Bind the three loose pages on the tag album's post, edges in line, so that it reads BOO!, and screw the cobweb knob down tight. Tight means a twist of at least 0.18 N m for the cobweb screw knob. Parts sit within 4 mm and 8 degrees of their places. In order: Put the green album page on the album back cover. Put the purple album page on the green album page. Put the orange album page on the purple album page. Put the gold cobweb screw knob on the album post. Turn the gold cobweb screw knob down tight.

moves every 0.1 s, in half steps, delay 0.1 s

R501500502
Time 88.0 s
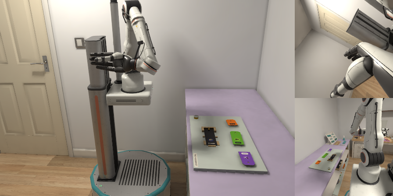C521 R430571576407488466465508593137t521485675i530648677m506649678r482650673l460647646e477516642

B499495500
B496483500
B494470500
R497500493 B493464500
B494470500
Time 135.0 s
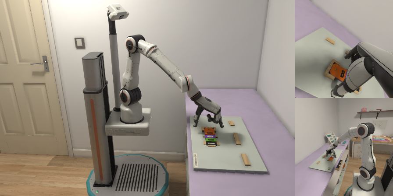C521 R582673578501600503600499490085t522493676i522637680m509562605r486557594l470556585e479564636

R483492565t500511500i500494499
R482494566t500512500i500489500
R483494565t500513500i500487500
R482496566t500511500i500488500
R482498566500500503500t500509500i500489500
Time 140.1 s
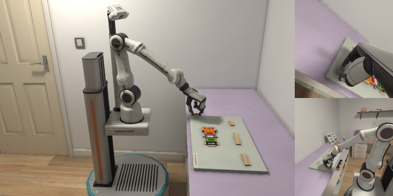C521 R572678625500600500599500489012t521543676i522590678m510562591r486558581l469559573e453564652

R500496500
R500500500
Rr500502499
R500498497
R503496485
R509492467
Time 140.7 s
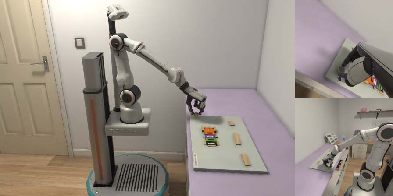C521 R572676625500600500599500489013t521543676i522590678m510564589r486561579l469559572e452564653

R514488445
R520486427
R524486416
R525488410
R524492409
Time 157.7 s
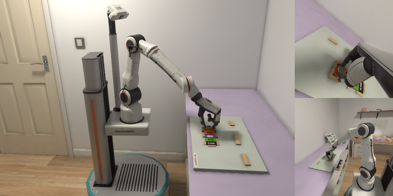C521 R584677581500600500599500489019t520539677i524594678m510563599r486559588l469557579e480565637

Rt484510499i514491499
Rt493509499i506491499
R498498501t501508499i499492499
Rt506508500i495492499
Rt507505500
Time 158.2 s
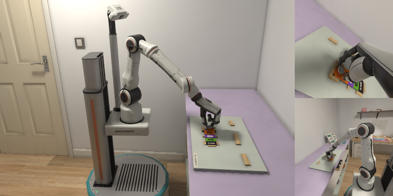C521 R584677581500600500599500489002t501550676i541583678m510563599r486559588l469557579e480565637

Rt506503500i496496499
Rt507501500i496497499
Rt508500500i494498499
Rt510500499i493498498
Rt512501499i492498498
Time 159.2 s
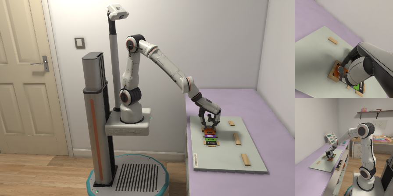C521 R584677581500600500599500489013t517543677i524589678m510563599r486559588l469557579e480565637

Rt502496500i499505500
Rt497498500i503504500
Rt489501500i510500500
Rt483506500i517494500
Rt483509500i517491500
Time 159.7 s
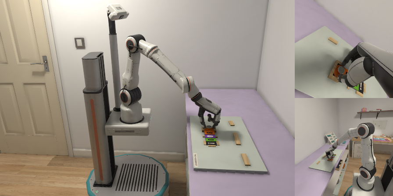C521 R584677581500600500599500489019t519539677i524594678m510563599r486559588l469557579e480565637

Rt490510499i510491499
Rt498509499i501492499
Rt505508499i496492499
Rt506507500i495493499
Rt506503500i496496499
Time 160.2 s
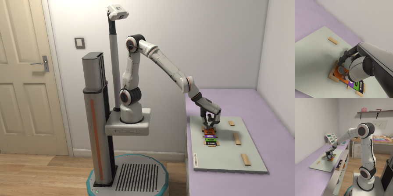C521 R584677581500600500599500489000t502552676i541582678m510563599r486559588l469557579e480565637

Rt506502500i495497499
Rt508501499i495498498
Rt509500499i493498498
Rt511500499i492498498
Rt512501499i491498498
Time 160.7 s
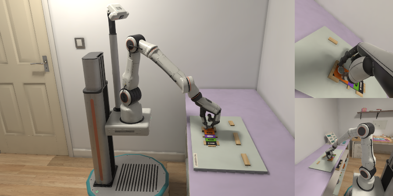C521 R584677581500600500599500489005t506548676i536585678m510563599r486559588l469557579e480565637

Rt512503499i492497498
Rt511504499i493496499
Rt509506499
Rt505498500i497502500
Rt503496500i499505500
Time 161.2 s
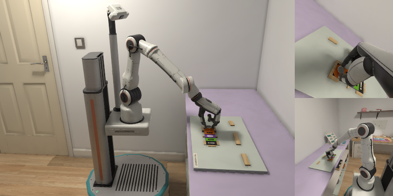C521 R584677581500600500599500489013t518543677i523589678m510563599r486559588l469557579e480565637

Rt500496500i501505500
Rt493499500i508502500
Rt485504500i515497500
Rt482509500i518492500
Rt487510500i513491500
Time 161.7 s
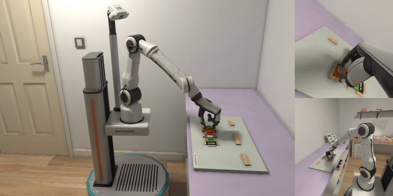C521 R584677581500600500599500489018t513539677i530593678m510563599r486559588l469557579e480565637

Rt495509499i504492499
Rt502508499i497492498
Rt506508499i495492498
Rt506504500i496495499
Rt506502500i496496499
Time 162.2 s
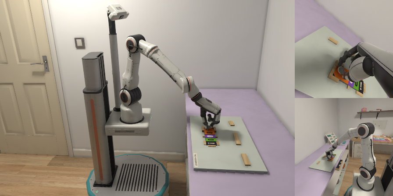C521 R584677581500600500599500489000t503552676i540582677m510563599r486559588l469557579e480565637

Rt507501500i495497499
Rt509500500i494498499
Rt511500499i493498498
Rt512501499i491498498
Rt512502499i491497498
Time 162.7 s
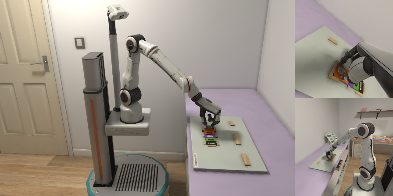C521 R584677581500600500599500489006t507547677i534586678m510563599r486559588l469557579e480565637

Rt512504499i492496499
Rt510505499i494496499
Rt506499500i497502500
Rt503497500i499504500
Rt502496500i500505500
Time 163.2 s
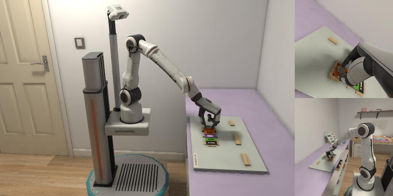C521 R584677581500600500599500489013t519542677i522589678m510563599r486559588l469557579e480565637

Rt496498500i505503500
Rt488502500i512499500
Rt482507500i517494500
Rt483510499i515491499
Rt492509499i508491499
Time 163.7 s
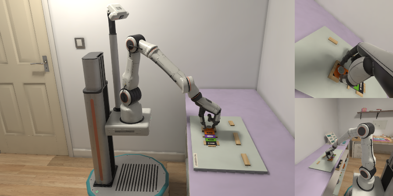C521 R584677581500600500599500489017t513540677i531593678m510563599r486559588l469557579e480565637

Rt500508499i500492499
Rt506508500i496493499
Rt506505500i495495499
Rt505503500
Rt506502500i495497499
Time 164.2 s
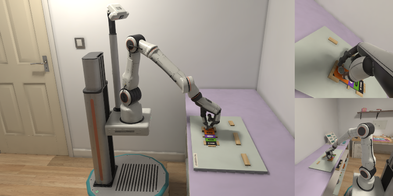C521 R584677581500600500599500489000t503552677i540583678m510563599r486559588l469557579e480565637

Rt508501500i495498499
Rt510500499i493498498
Rt512500499i492498498
Rt512501499i491498498
Rt512503499i492497499
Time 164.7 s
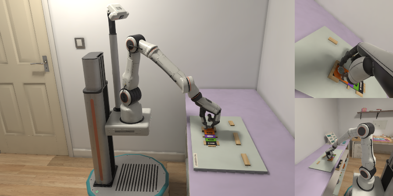C521 R584677581500600500599500489008t509546676i532587678m510563599r486559588l469557579e480565637

Rt511505499i494495499
Rt507500500i496501500
Rt504498500i498503500
Rt502496500i499505500
Rt499497500i502504500
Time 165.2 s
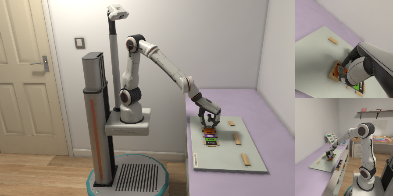C521 R584677581500600500599500489015t520541677i523591678m510563599r486559588l469557579e480565637

Rt492500500i509501500
Rt484505500i515496500
Rt482509500i517491500
Rt488510499i511491499
Rt497509499i503492499
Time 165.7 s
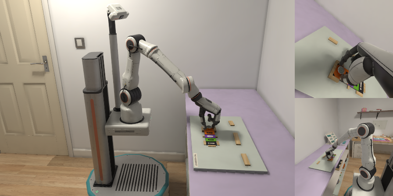C521 R584677581500600500599500489013t506543677i538590678m510563599r486559588l469557579e480565637

Rt504508499i497492499
Rt506507500i495493499
Rt506504500i496495499
Rt506502500i496497499
Rt507501500i495498499
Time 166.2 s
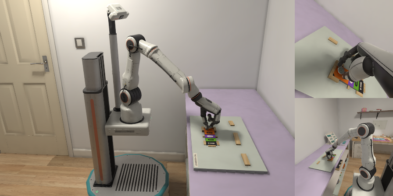C521 R584677581500600500599500489000t503552677i539582678m510563599r486559588l469557579e480565637

Rt509500499i493498498
Rt511500499i492498498
Rt512501499i492498498
Rt512503499i492497498
Rt512504499i493496499
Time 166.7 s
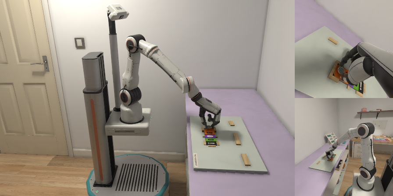C521 R584677581500600500599500489009t511545677i531588678m510563599r486559588l469557579e480565637

Ri495495499
Rt506499500i497502500
Rt503496500i499505500
hold
Rt494498500i506503500
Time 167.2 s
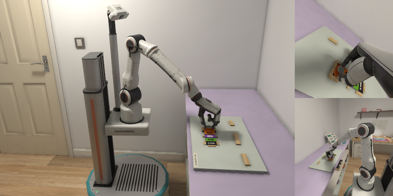C521 R584677581500600500599500489016t521541677i522591678m510563599r486559588l469557579e480565637

Rt486503500i513498500
Rt481508500i517493500
Rt484510499i514491499
Rt493509499i506491499
Rt502508499i500492499
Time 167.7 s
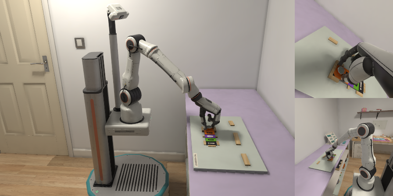C521 R584677581500600500599500489010t502545677i540588678m510563599r486559588l469557579e480565637

Rt506508500i495492499
Rt507505500i496495499
Rt506503500i496496499
Rt507501500i496497499
Rt508500500i494498499
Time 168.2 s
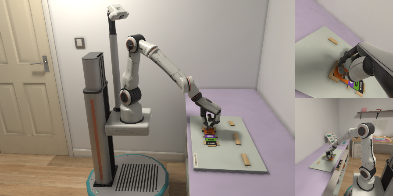C521 R584677581500600500599500489000t504551676i539583678m510563599r486559588l469557579e480565637

Rt510500499i492499498
Rt512501499i492498498
Rt512502499i491498498
R498500501t512504499i493496499
Rt511505499i494496499
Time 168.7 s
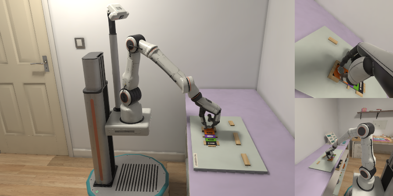C521 R584677581500600500599500489010t513544677i529588678m510563599r486559588l469557579e480565637

Rt506499500i496501500
Rt504497500i498504500
Rt502496499i499505499
Rt498497499i504504499
Rt489501500i510500500
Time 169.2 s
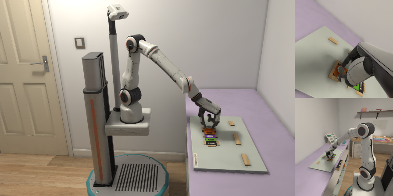C521 R584677581500600500599500489017t521540677i522592678m510563599r486559588l469557579e480565637

Rt483506500i516495500
Rt482510500i516491500
Rt490510500i510491500
Rt499509500i502492500
Rt505508499i496492499
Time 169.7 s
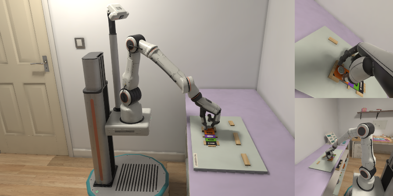C521 R584677581500600500599500489007t500547677i542586678m510563599r486559588l469557579e480565637

Rt506507499i495493498
Rt506503500i496495499
Rt506502500i496496499
Rt508500500i495498499
Rt510500499i493498498
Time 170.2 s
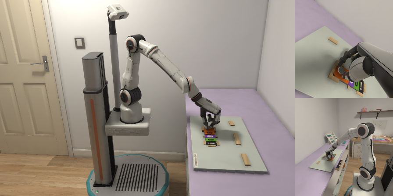C521 R584677581500600500599500489000t504551676i539583678m510563599r486559588l469557579e480565637

Rt511500499i491499498
Rt512501499i491498498
Rt512503499i492497498
Rt511505499i493496499
Rt509506499
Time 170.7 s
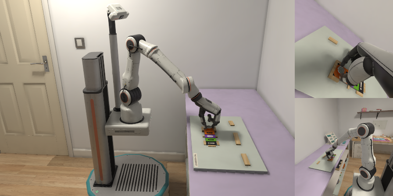C521 R584677581500600500599500489011t514544677i527589678m510563599r486559588l469557579e480565637

Rt504498500i497502500
Rt502495500i499505500
Rt500496500i501505500
Rt493499500i508502500
Rt486504500i515497500
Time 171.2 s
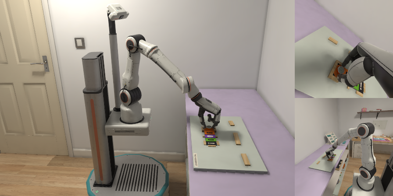C521 R584677581500600500599500489018t520539677i522593678m510563599r486559588l469557579e480565637

Rt482509500i518492500
Rt486510499i512491499
Rt494509499i504491499
Rt503508499i498492499
Rt506507500i495492499
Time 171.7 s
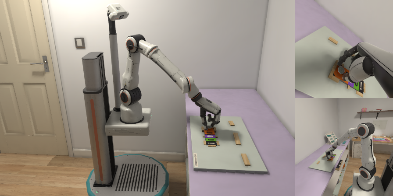C521 R584677581500600500599500489004t500549676i542585678m510563599r486559588l469557579e480565637

Rt507504500i496495499
Rt506502500i496496499
Rt507501500i495497499
Rt509500499i494498498
Rt510500499i492499498
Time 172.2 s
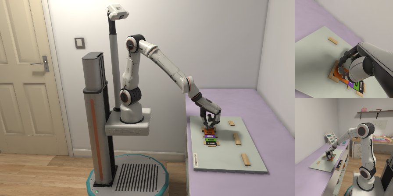C521 R584677581500600500599500489002t504550676i538583678m510563599r486559588l469557579e480565637

Rt512501499i492498498
Rt512502499i491497498
Rt512504499i493496498
Rt510505499i494495499
Rt506500500i497501500
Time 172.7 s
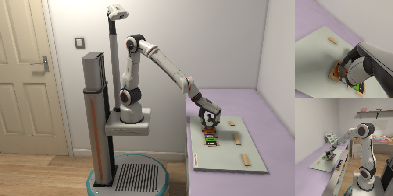C521 R584677581500600500599500489012t516543677i525589678m510563599r486559588l469557579e480565637

Rt503497500i498504500
Rt502496500i500505500
Rt496498500i504504500
Rt488502500i512499500
Rt482507500i517494500
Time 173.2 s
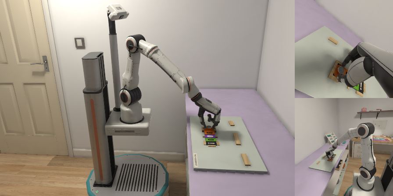C521 R584677581500600500599500489019t520539677i523594678m510563599r486559588l469557579e480565637

Rt483510500i516491500
Rt491509499i508491499
Rt500509499i500492499
Rt506508499i496492499
Rt507505500i495494499
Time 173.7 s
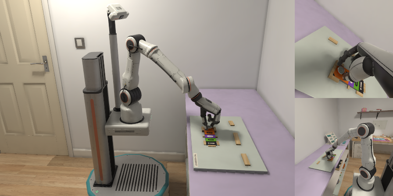C521 R584677581500600500599500489004t500549677i542584678m510563599r486559588l469557579e480565637

Rt506503500i496496499
Rt506501500i495497499
Rt508500500i495498499
Rt510500499i493498498
Rt511500499i492498498
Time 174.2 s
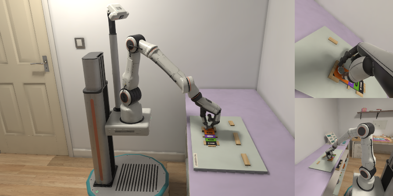C521 R584677581500600500599500489003t505550676i537584679m510563599r486559588l469557579e480565637

Rt512501499i491498498
Rt512503499i492497498
Rt511505499i493496498
Rt507500500i495501500
Rt505498500i498503500
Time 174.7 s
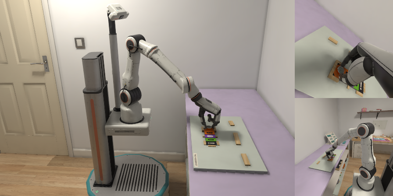C521 R584677581500600500599500489012t517543677i524589678m510563599r486559588l469557579e480565637

Rt503496500i500505500
Rt500497500i503504500
Rt491500500i509501500
Rt483505500i515496500
Rt482509500i517491500
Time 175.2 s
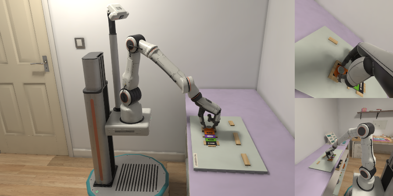C521 R584677581500600500599500489019t519539677i526594678m510563599r486559588l469557579e480565637

Rt488510500i511491500
Rt497509499i503491499
Rt504508499i497492499
Rt506507499i495493499
Rt506503500i496495499
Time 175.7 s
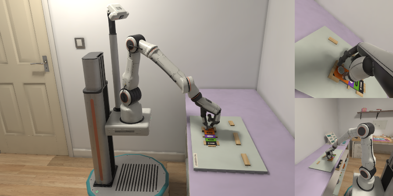C521 R584677581500600500599500489000t502551676i541582678m510563599r486559588l469557579e480565637

Rt506502500i496497499
Rt507501500i495498498
Rt509500499i493498498
Rt511500499i492498498
Rt512501499i492498498
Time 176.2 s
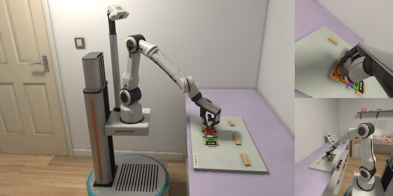C521 R584677581500600500599500489004t506549676i536585678m510563599r486559588l469557579e480565637

Rt512503499i492497498
Rt512504499i493496499
Ri495495499
Rt506499500i497502500
Rt503496500i499505500
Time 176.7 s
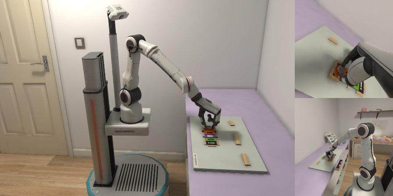C521 R584677581500600500599500489013t518543677i523589678m510563599r486559588l469557579e480565637

Rt501496500i500505500
Rt494498500i506503500
Rt486503500i513498500
Rt482508500i518493500
Rt485510500i515491500
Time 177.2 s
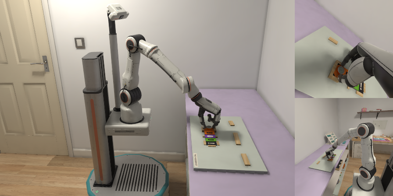C521 R584677581500600500599500489018t515539677i529594678m510563599r486559588l469557579e480565637

Rt493509499i506491499
Rt501509499i498492499
Rt506508499i495492498
Rt507504500i496495499
Ri496496499
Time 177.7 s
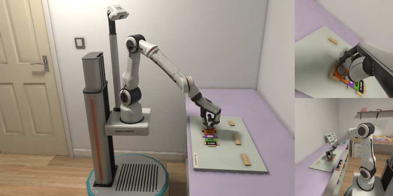C521 R584677581500600500599500489000t503552676i540582678m510563599r486559588l469557579e480565637

Rt507501500i496497499
Rt508500500i494498499
Rt510500499i492498498
Rt511500499i491498498
Rt512502499i491497498
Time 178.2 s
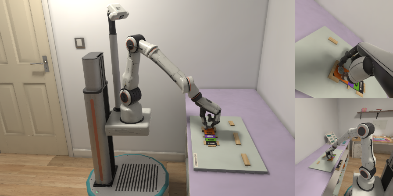C521 R584677581500600500599500489006t507548677i535586678m510563599r486559588l469557579e480565637

Rt512504499i492496499
Rt511505499i494496499
Rt506500500i496501500
Rt504497500i499504500
Rt502496500i500505500
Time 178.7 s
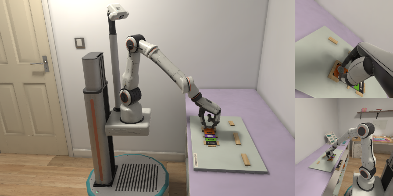C521 R584677581500600500599500489013t519542677i522589678m510563599r486559588l469557579e480565637

Rt498497500i504504500
Rt489501500i510500500
Rt483506500i516495500
Rt482510499i516491499
Rt490510499i510491499
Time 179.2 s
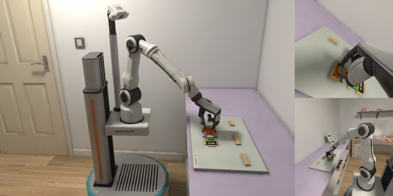C521 R584677581500600500599500489016t510540677i532592678m510563599r486559588l469557579e480565637

Rt499509499i502492499
Rt505508500i496492499
Rt506507500i495493499
Rt506503500i496496499
Rt506501500i496497499
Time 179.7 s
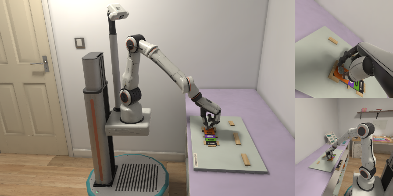C521 R584677581500600500599500489000t503552677i540582678m510563599r486559588l469557579e480565637

Rt508500500i495498499
Rt509500499i493498498
Rt511500499i492498498
Rt512501499i491498498
Rt513503499i492497499
